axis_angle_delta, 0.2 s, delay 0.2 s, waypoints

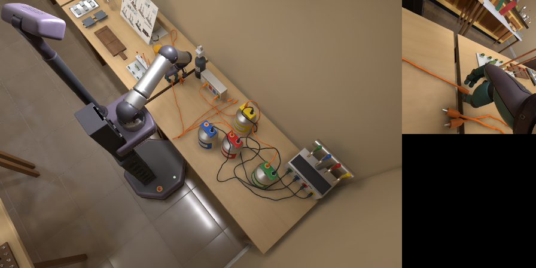R 468 250 830, 0 1 -100, -87 49 1, 22, tips 15 29 125, 24 66 125, 6 66 125, -10 40 66, -21 39 59. Base. Camera 5 -672 2332, 22 29 -93, 78 -63 -1

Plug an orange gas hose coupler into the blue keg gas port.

position: 0.0 0.1 -0.2; rotation: -0.69 -0.63 -0.35 0.4; gripper: 2.1; thumb: -0.1 0.0 -0.1; middle: 0.0 -0.1 0.0; ring: 0.0 0.0 0.0; little: 0.0 0.1 0.0
base: 0.0 0.1 0.0
